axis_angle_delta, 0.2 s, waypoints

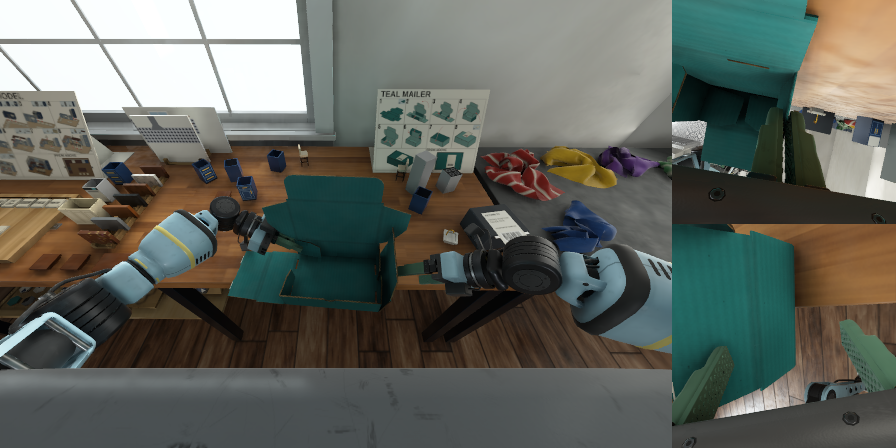R 400 -173 898, 27 64 -72, 12 -76 -64, 88. L 519 103 843, -18 -88 -44, 98 -19 -1, 4. Base. Head 0 50. Camera 165 0 1360, 64 0 -77, 0 -100 0

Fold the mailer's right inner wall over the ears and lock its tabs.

right position: 1.0 2.4 0.1; rotation: 0.08 -0.95 -0.30 0.3; gripper: 8.8
left position: -0.1 0.0 -0.1; rotation: 0.53 -0.34 -0.77 0.2; gripper: 0.0
base: 0.0 0.0 0.0
